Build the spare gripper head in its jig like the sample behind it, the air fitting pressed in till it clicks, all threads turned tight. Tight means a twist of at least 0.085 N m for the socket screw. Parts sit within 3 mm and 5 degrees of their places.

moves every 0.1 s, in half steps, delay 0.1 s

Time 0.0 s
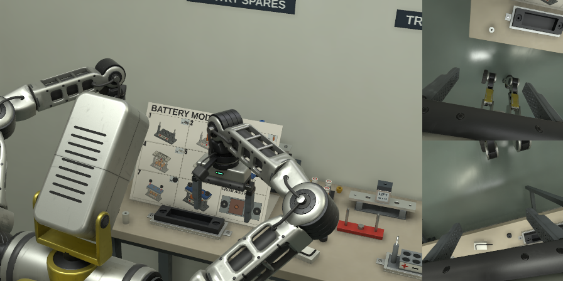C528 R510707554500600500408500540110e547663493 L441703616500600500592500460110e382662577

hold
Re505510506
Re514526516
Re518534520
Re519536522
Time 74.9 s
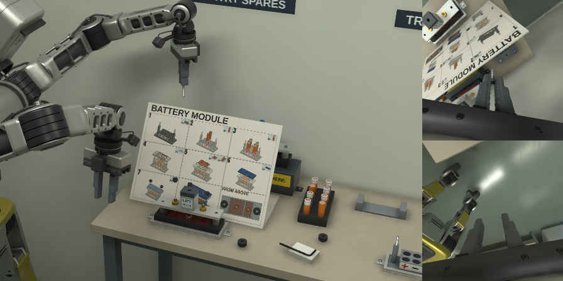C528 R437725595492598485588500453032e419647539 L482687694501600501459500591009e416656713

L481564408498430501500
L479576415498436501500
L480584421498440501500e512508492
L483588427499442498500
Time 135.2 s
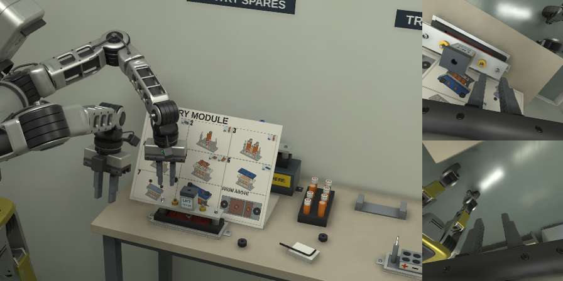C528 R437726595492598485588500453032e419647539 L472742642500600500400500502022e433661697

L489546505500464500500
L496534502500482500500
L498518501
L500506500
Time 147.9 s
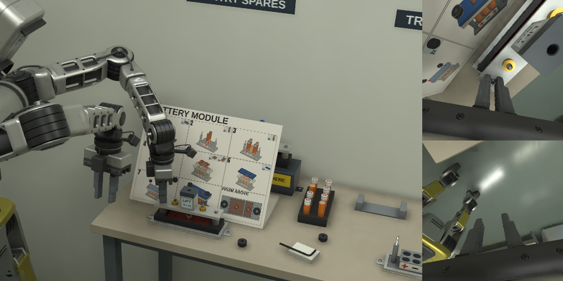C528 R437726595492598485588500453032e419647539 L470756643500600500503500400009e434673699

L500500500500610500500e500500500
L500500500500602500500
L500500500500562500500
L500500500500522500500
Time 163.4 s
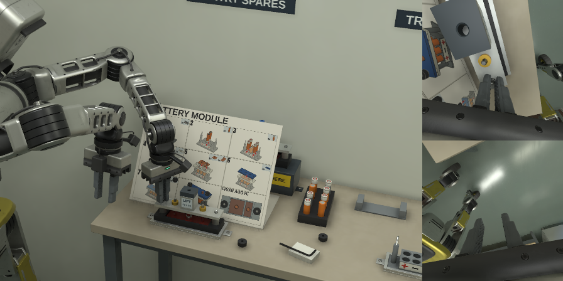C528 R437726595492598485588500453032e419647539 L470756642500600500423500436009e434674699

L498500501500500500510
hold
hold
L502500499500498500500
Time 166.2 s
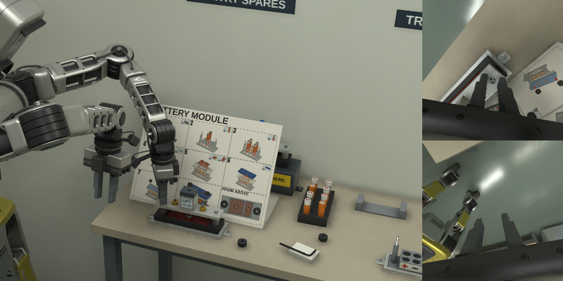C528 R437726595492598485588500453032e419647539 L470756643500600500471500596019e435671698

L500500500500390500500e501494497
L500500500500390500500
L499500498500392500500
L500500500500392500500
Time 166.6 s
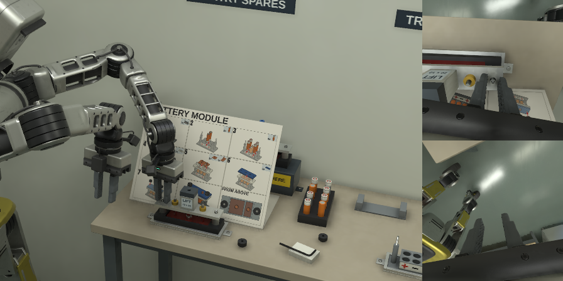C528 R437725595492598485588500453032e419647539 L470755643500600500409500542019e435670698

L500500500500400500481
L500500500500436500500e501496497
hold
L500500500500496500500
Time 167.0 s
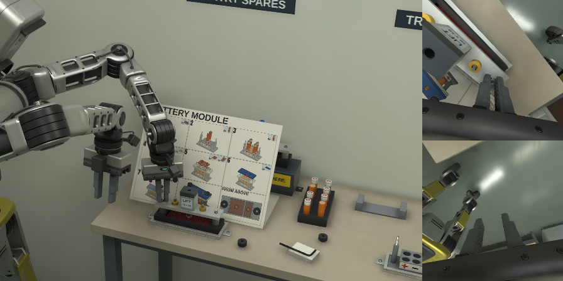C528 R437726595492598485588500453032e419647539 L470756643500600500403500475008e435670698

hold
hold
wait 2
L500500500500546500500
L500500500500594500500
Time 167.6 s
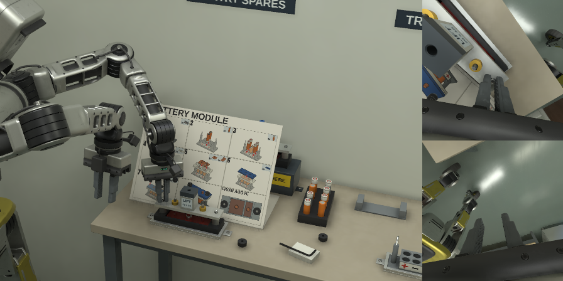C528 R437726595492598485588500453032e419647539 L470756643500600500404500473008e435670698

L500500500500608500500e500500500
L500500500500608500500
L500500500500610500500
L500500500500610500500
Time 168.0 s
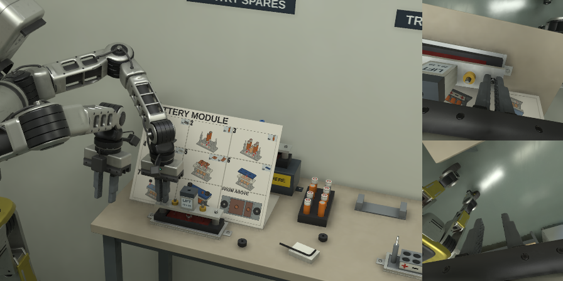C528 R437725595492598485588500453032e419647539 L470756643500600500412500547008e435671698

L500500500500608500500e501496497
L500500500500608500500
L500500500500610500500
L500500500500610500500
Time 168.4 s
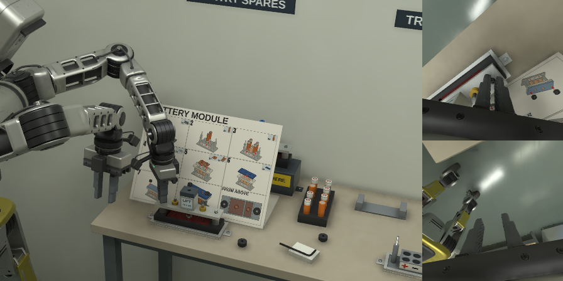C528 R437726595492598485588500453032e419647539 L470756643500600500476500597008e435671698

L500500500500610500500
L500500500500610500500e500498500
L500500500500608500500
L500500500500608500500
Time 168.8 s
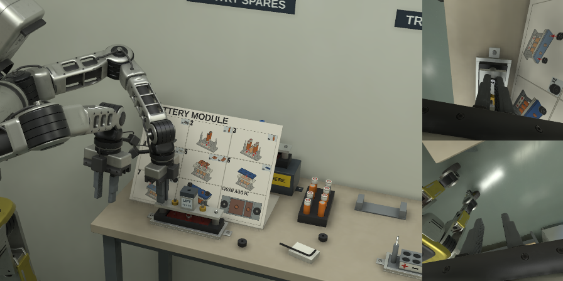C528 R437725595492598485588500453032e419647539 L470756643500600500556500583008e435672698

L500500500500610500500
L500500500500610500500e501498497
L500500500500610500500
L500500500500610500500
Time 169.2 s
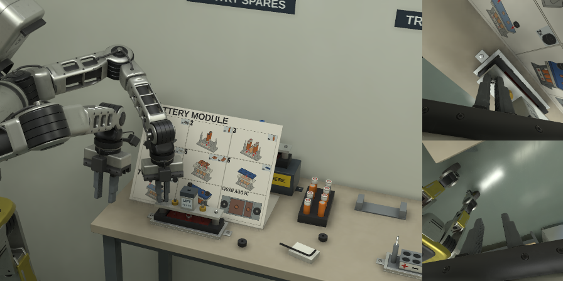C528 R437726595492598485588500453032e419647539 L470756643500600500599500515009e435672698

L500500500500610500500
L500500500500610500500
L500500500500610500500e500500500
L500500500501610502500
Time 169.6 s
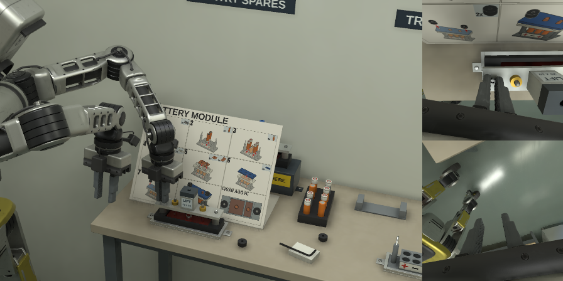C528 R437725595492598485588500453032e419647539 L470756643501600500577500437009e434673699

L500500500501610502500
L500500500500604500500e500500500
L500500500500564500500
L500500500500522500500
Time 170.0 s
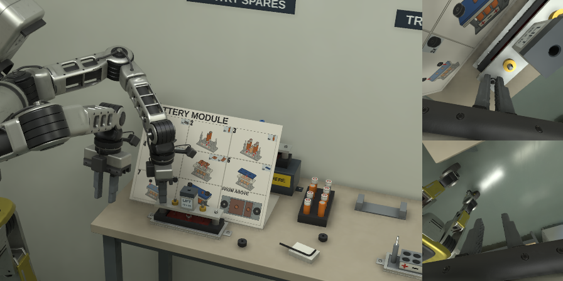C528 R437725595492598485588500453032e419647539 L470756643500600500507500400009e434673699

hold
hold
L500500500500500500511
hold
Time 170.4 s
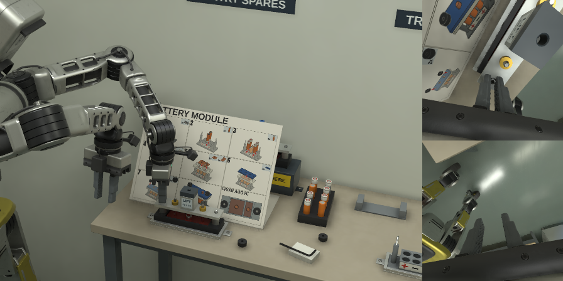C528 R437726595492598485588500453032e419647539 L470756643500600500497500400008e434673699

hold
hold
L500500500500492500500
L500500500500454500500
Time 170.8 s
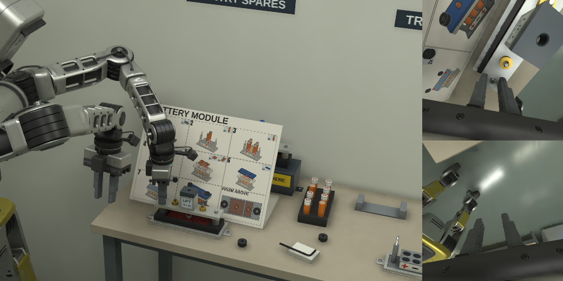C528 R437726595492598485588500453032e419647539 L470756643500600500498500400019e434673699

L500500500500412500500
L500500500500394500500e501494497
L500500500500392500500
L500498500500390500500
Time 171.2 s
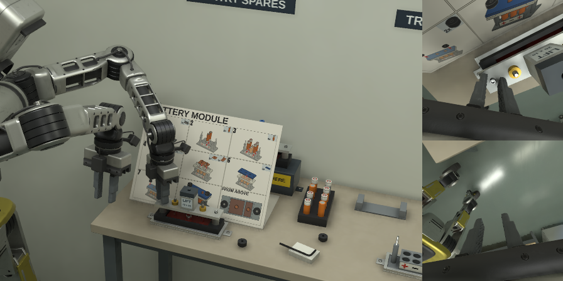C528 R437726595492598485588500453032e419647539 L470756643500600500559500419019e434673699

L500500500500390500500
L500500500500390500500e500498500
L500500500500390500500
L500500500499390498500
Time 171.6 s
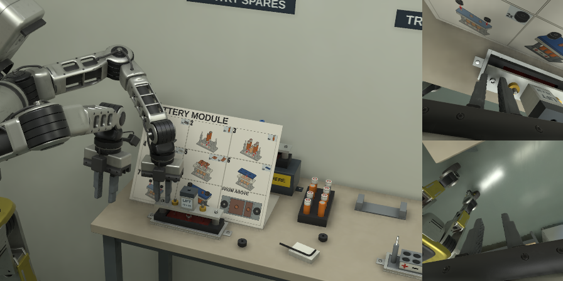C528 R437725595492598485588500453032e419647539 L470755643500600500599500490019e434673699

L500500500500390500500e501494497
L500500500500392500500
L500500500502392499500
L500500500500390500500
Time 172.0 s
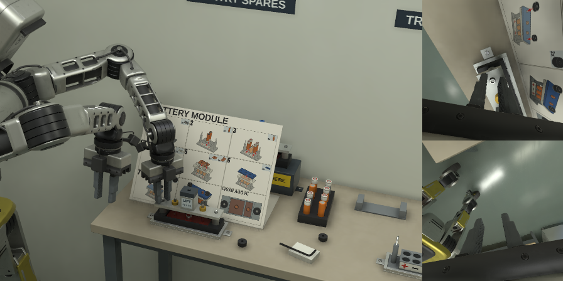C528 R437726595492598485588500453032e419647539 L470756643500600500574500567019e435672698

L500500500500390500500e501496497
L500500500500392500500
L499500498500400500481
L500500500500436500500
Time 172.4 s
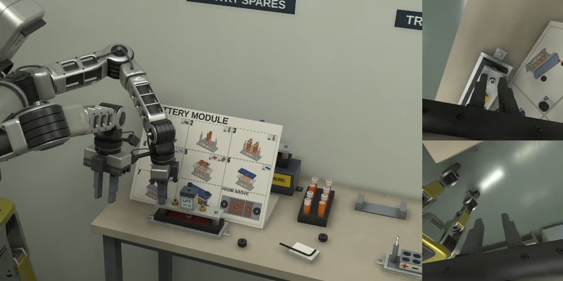C528 R437726595492598485588500453032e419647539 L470755643500600500501500600019e435671698

hold
L500500500500496500500
hold
hold
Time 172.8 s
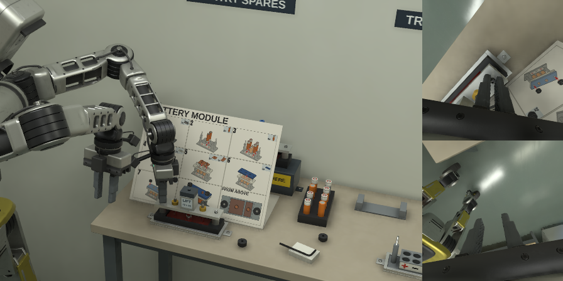C528 R437726595492598485588500453032e419647539 L470756643500600500482500598009e435672698

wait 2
L500500500500546500500
L500500500500592500500e500498500
L500500500500608500500
L500500500500610500500
